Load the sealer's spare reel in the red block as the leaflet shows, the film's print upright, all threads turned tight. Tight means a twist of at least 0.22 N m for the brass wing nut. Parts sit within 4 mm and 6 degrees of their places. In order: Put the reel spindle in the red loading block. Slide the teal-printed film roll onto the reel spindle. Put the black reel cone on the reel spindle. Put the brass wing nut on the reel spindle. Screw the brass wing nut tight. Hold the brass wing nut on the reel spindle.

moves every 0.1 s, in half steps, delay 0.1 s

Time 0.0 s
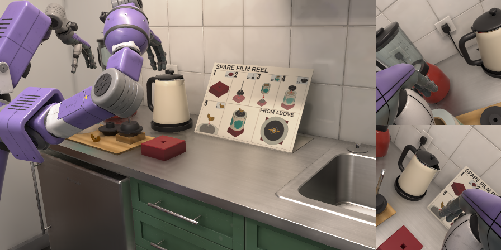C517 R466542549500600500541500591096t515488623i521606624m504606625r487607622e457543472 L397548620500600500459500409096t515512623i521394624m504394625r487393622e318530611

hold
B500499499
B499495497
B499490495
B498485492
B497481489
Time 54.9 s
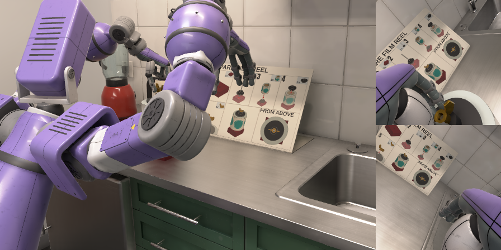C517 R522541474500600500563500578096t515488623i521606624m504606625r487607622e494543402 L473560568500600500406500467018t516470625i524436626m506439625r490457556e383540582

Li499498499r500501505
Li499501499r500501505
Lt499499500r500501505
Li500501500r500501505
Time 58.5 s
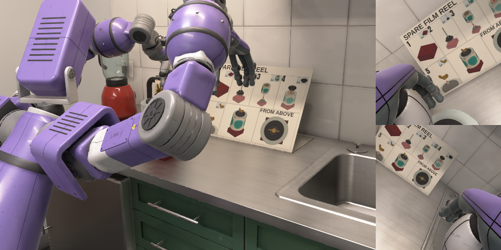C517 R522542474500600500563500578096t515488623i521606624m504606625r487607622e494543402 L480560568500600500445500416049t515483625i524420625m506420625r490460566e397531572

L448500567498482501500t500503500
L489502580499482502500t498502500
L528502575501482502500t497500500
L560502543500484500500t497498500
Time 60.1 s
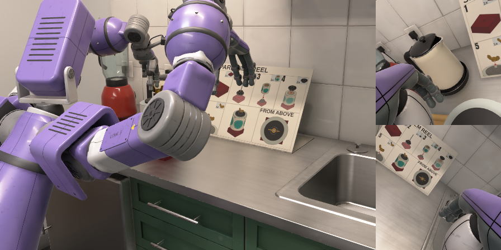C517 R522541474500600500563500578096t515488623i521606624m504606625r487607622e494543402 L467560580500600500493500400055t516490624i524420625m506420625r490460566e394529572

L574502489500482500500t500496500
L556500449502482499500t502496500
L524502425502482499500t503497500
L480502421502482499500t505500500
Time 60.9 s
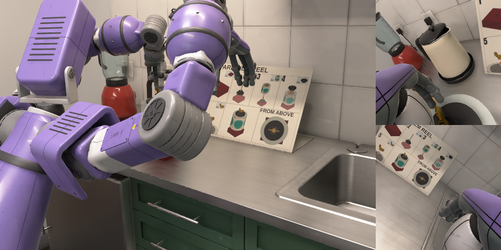C517 R522542474500600500563500578096t515488623i521606624m504606625r487607622e494543402 L472560569500600500518500402045t518482624i524422625m506422625r490460566e404526563

Lt499487498i499506499
Lt497502501i500500501m500500501r500500501
Lt498506501i501497501
Lt498508501r500500503
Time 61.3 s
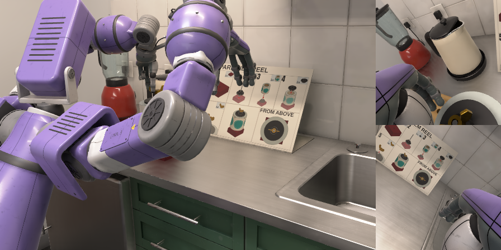C517 R522542474500600500563500578096t515488623i521606624m504606625r487607622e494543402 L466560571500600500523500403034t517476624i523427625m506427624r490460563e400525565

L500500500t499504500
Lt500501500
Lt500499500
Lt500498500i500501500m500501500
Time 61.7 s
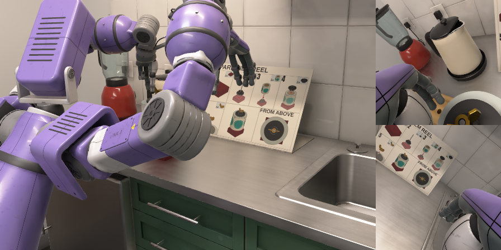C517 R522541474500600500563500578096t515488623i521606624m504606625r487607622e494543402 L466560571500600500523500403044t515484625i524424625m506424625r490460566e400525565

L505502496500502500500t500494500i500505500m500505500
L514502490500506500500t500494500
L522502483500508500500t500495500i500505500m500505500
L529502484500508500500t500495500i500505500m500505500
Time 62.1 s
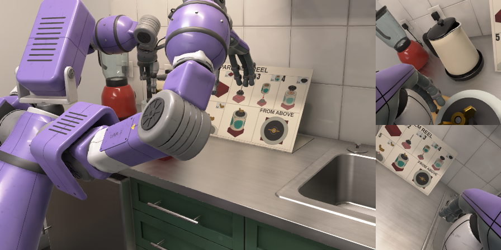C517 R522541474500600500563500578096t515488623i521606624m504606625r487607622e494543402 L468561570500600500520500402035t515478625i524428625m506429625r490460566e401525564

L528502488500510500500t500495500i500505500m500505500
L523500493500510500500t500495500i500505500m500505500
L514500498500508500500t500495500i500505500m500506500
Lt500495500i500505500m500505500
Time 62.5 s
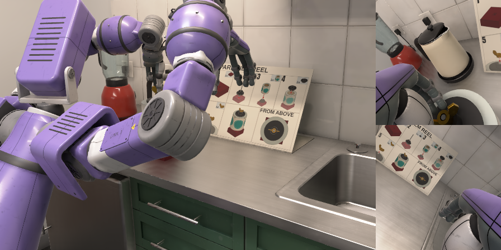C517 R522542474500600500563500578096t515488623i521606624m504606625r487607622e494543402 L473561568500600500514500401024t515473625i524434625m506434626r490460566e404525562

Lt500495500i500505500m500506500
L500500500t500494500i500506500m500506500
Lt500499500i500506500m500506500
Lt500495498i499502499m500502499
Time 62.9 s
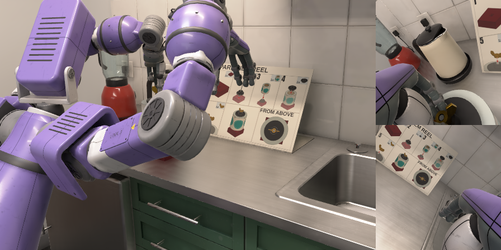C517 R522541474500600500563500578096t515488623i521606624m504606625r487607622e494543402 L473561568500600500513500401015t515469625i524439626m507440626r490460566e405525562

Lt501486496i499505498m499505497r500500498
Lt502478492i498507496m499507495r500500497
Lt503478492i498509496m499509495
Li498511497m500509496r500500497
Lt503480493i498512496r500500497
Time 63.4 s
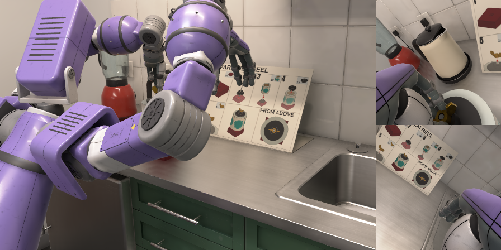C517 R522541474500600500563500578096t515488623i521606624m504606625r487607622e494543402 L473561568500600500513500401011t515466624i524439625m506442625r490460563e405525562

hold
Lr500500497
hold
L500500500500508500500
L500500500500538500500r500499497
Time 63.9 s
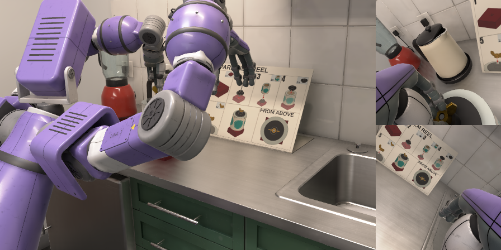C517 R522541474500600500563500578096t515488623i521606624m504606625r487607622e494543402 L473561568500600500513500401011t515467624i524439625m506442625r490459559e405525562

L500500500500568500500
L500498500500584500500
L500498500500588500500t501480493r500499499
L500500500499588498500
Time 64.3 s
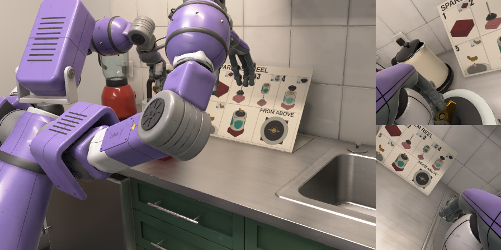C517 R522541474500600500563500578096t515488623i521606624m504606625r487607622e494543402 L473561568499600500473500404011t517467624i524439626m506443625r490458557e397527569

L500500500499586498500e455552552
L500500500500586500500
L500500500498586501500t498480493m500506497r500499499
L500498500498588501500
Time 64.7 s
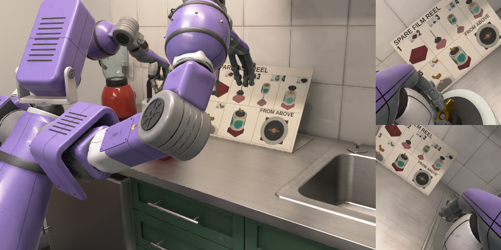C517 R522541474500600500563500578096t515488623i521606624m504606625r487607622e494544402 L473561568500600501423500436011t519467624i524438626m506444624r490458556e387536579

L500498500500582500500t495480493i498514495m500504498
L500498500499562498500
L499498498500542500500t492481493
L499498498500528500500
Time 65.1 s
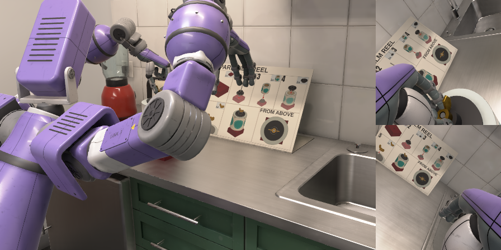C517 R522541474500600500563500578096t515488623i521606624m504606625r487607622e494543402 L473561568500600500401500486009t521466624i525437626m506445624r490457555e384545584

L501498498500526500500t491481493i497515495m500503499
L501498498500526500500
L500500494500526500500t490481493m500502499e529538506
L499502496498522501500e552574508
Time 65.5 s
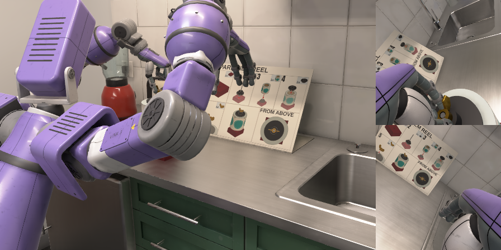C517 R522541474500600500563500578096t515488623i521606624m504606625r487607622e494543402 L473561568500600500400500505010t519466624i524437626m506446624r490457555e385547585

L498502499
L498502501e519528501
Le508508500
hold
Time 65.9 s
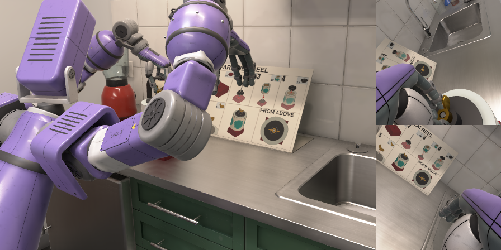C517 R522542474500600500563500578096t515488623i521606624m504606625r487607622e494543402 L473561568500600500401500514009t516465624i524437626m506446624r490457555e392557586

hold
Lt496489496i499510497m500501500
Lt499497499i500502499m500501500
Lt500501500i500499500m500499500
Lt500501500i500499500m500498500
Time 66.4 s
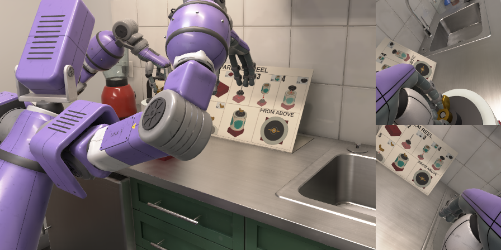C517 R522542474500600500563500578096t515488623i521606624m504606625r487607622e494543401 L473561568500600500401500514010t516466624i524436626m506446624r490457555e392558586

Lt499502500i500498500m500497500
Lt499502500i500498500m500496500
Lt499507500i500494500m500489501r500501503
Lt498512500i500490499m500482501r500501505
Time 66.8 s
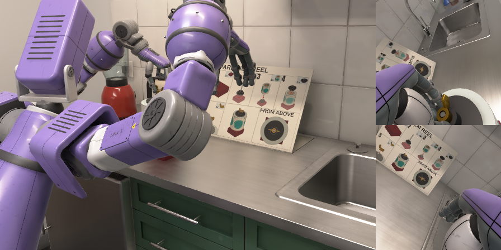C517 R522542474500600500563500578096t515488623i521606624m504606625r487607622e494543401 L473561568500600500401500514014t517468624i524433626m506444624r490457555e392558586

Lt499509500i500492499m500484501r500501505
Lt499505500i500498499m500493500r500501505
Li500503500r500501505
Lm500502500r500501505
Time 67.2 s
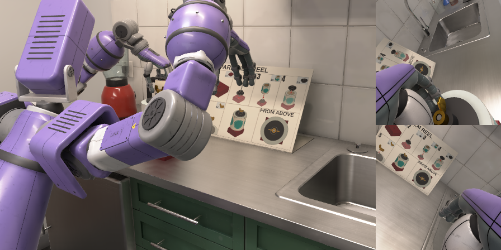C517 R522541474500600500563500578096t515488623i521606624m504606625r487607622e494543401 L473561568500600500401500514037t515478624i524425625m506426625r490458561e392558586

Lr500501503
Lr500501502
hold
Li500501500
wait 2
L499500498500486500500i500501500
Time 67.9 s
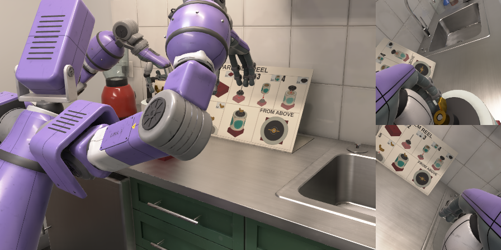C517 R522541474500600500563500578096t515488623i521606624m504606625r487607622e494543401 L473561568500600500401500514035t515478624i524428626m506428625r490460566e392558586

L499500498500470500500
L501500496500462500500
L501500498500462500500
L503500497500464500500
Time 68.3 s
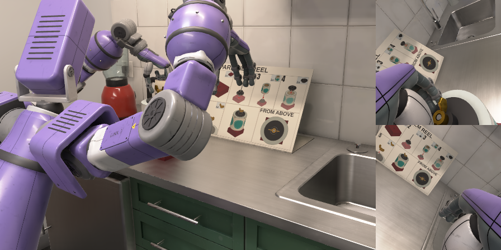C517 R522541474500600500563500578096t515488623i521606624m504606625r487607622e494543401 L473561567500600500400500498035t515478624i524429626m506428625r490460566e391556586

L503500497500464500500t500498500i500501500m500502500
L503500497500464500500t500496499i500503499m500501500
L503500497500464500500t500498500i500503500
L503500497500464500500t500497500i500502500m500501500
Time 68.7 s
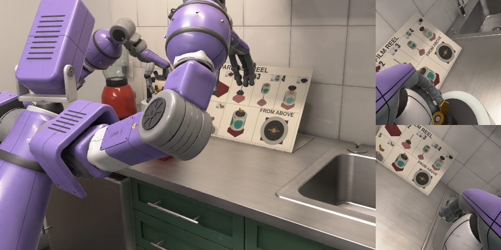C517 R522541474500600500563500578096t515488623i521606624m504606625r487607622e494543401 L474561567500600499404500472032t515477624i524430625m506429625r490460566e392553585

L505500496500462500500t501488498i499506499m500506499r500500498
L506500498502462499500t500497500i500504500m501504500r499500500
L504500499502466499500t500498500m501504500r500500501
L502500499500478500500t500497500i500502500m500502500r500500501
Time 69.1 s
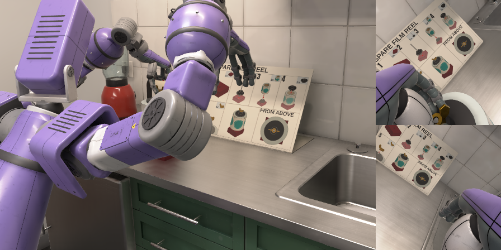C517 R522541474500600500563500578096t515488623i521606624m504606625r487607622e494543401 L475561566500600500415500448019t516469623i523435625m506434624r490460565e394550583

Lt501484496i499507498m499507498r500500497
Lt500499500i500501500m499500500r500500499
Lt500494498i500504499m500504499r500500499
Lt501483493i499508497m500511496r500499498
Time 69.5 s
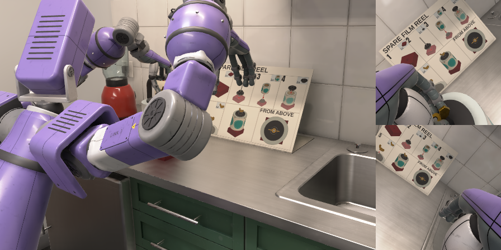C517 R522541474500600500563500578096t515488623i521606624m504606625r487607622e494543401 L475561566501600500420500440012t516464623i523440624m506436624r490460564e395548582

Lt503469485i498516494m500517493r500500497
Lm499517492r500500497
Lt502474487i498512496r500500497
Lt501480491i498509497m499512495
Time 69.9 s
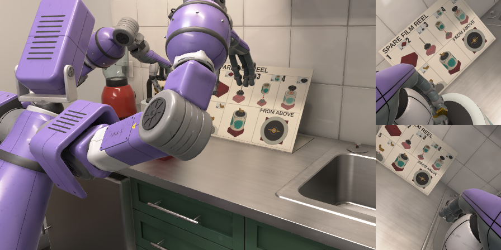C517 R522542474500600500563500578096t515488623i521606624m504606625r487607622e494543401 L475561566500600500420500440002t517459621i523445623m507440623r490460562e395548582

Lt501482492i499508497m500511496r500499497
Lt502479490i499510496m500513495r500499497
Lt502480490m499512495
L500500500500502500500t501483492i499507497m499510495r500499498
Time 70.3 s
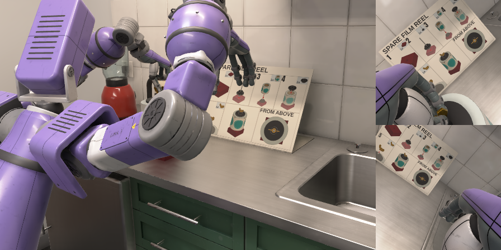C517 R522541474500600500563500578096t515488623i521606624m504606625r487607622e494543401 L475561566501600500420500440002t517459621i523445623m507440624r490459558e395548582

L499500498500514500500r500499498
L498500499500528500500
L498500499500536500500t500481492i499510497m499512496r500499499
L498500499500538500500
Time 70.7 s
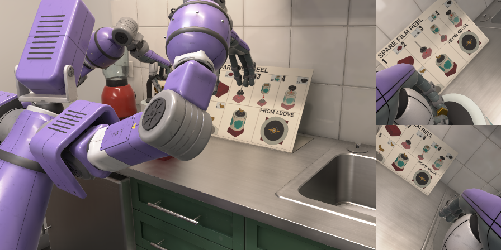C517 R522542474500600500563500578096t515488623i521606624m504606625r487607622e494543401 L475561566501600500415500448002t518459621i523444624m506440624r490458556e394550583

L498500499500538500500
L498502499500538500500t498479490i498512495
L498502501500536500500t498476488i497515494m500510495
L496502501500538500500t498473485i497517492m500511494
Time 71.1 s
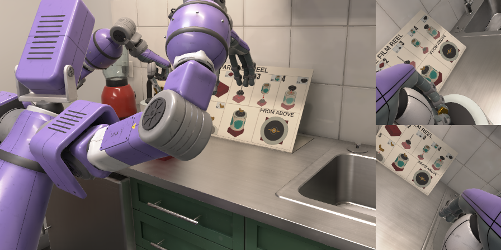C517 R522542474500600500563500578096t515488623i521606624m504606625r487607622e494543401 L474561566501600500404501472000t521458622i524443625m506444624r490457556e392553585

L496502499500538500500t497472484i497518491
L496502499501540502500i496519491
L495502497499538502500t493472484m499508495
L495502497498536501500
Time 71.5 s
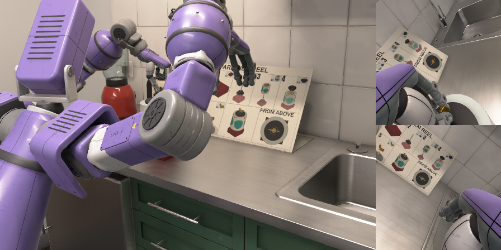C517 R522542474500600500563500578096t515488623i521606624m504606625r487607622e494543401 L474561566501600500400501498000t525458622i525443625m507446623r490457556e392556585

L496500501500524500500t493477488i502517492m499507497
Lt493477488i503518492
Lt492476487i502519491m499508497
Lt489476486m499507496
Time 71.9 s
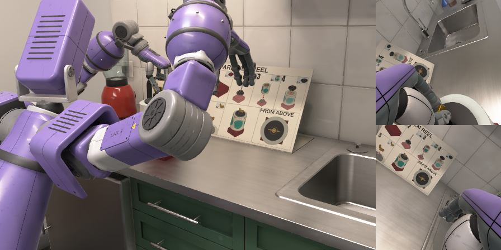C517 R522542474500600500563500578096t515488623i521606624m504606625r487607622e494543401 L473561566500600500401500515000t525455621i520443624m506446622r490457556e392558586

Li498517492m500505497
L499500498500500500500
Lt485475485m500503498
Lt484475485i497519491
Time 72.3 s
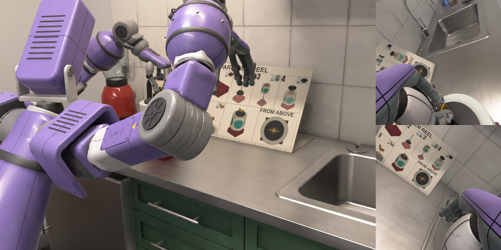C517 R522542474500600500563500578096t515488623i521606624m504606625r487607622e494543401 L473561566500600500401500515000t527456621i523444624m506448622r490457556e392557586

hold
Lt484475485i497517492
L500500500500500500500
Lm500503499
Lt485476486i499521490
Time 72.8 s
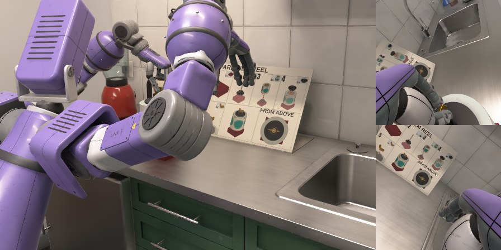C517 R522542474500600500563500578096t515488623i521606624m504606625r487607622e494543401 L474561566501600500401501514000t525455621i521443624m506447622r490457556e392557586

hold
L498500501500498500500t492484492i501515494m500503499
L498500501499486502500t498496499i501504499m500501500
L498502499499474502500t501501500i501499500m500500499
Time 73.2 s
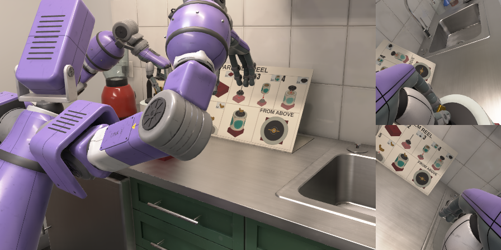C517 R522542474500600500563500578096t515488623i521606624m504606625r487607622e494543401 L474561566501600500401501514000t523455621i519443624m506446623r490457556e392558586

L500502500498468501500t500501500i499498500m500499500
L501502502500472500500t499499499i500500499m500501499
L501502504500482500500t499499499i500499500m500501499
Lt499503499i500496500m500497499
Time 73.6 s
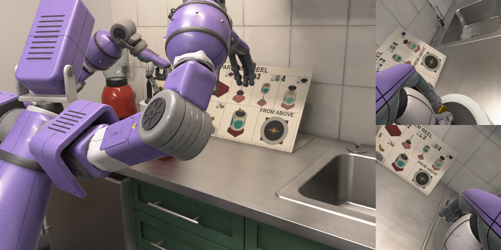C517 R522541474500600500563500578096t515488623i521606624m504606625r487607622e494543401 L474561566500600500400500494000t525458621i520441625m506444623r490457556e391556585

Lt494516502i501486501m500487501r500502504
L498500501t490522503i502487501m500482502r500501505
Lt491517503i503492501m500487502r500501505
Lt495508501m500495501r500501506
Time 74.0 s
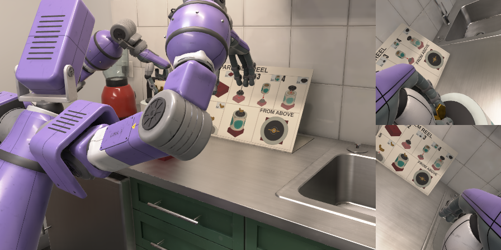C517 R522541474500600500563500578096t515488623i521606624m504606625r487607622e494543401 L474561566500600500400500491023t520470623i521431625m506433624r490458559e391555585

Li502500500m500501501r500501505
L500496500r500501504
L501486502500496500500
L501474502500494500500r500500501
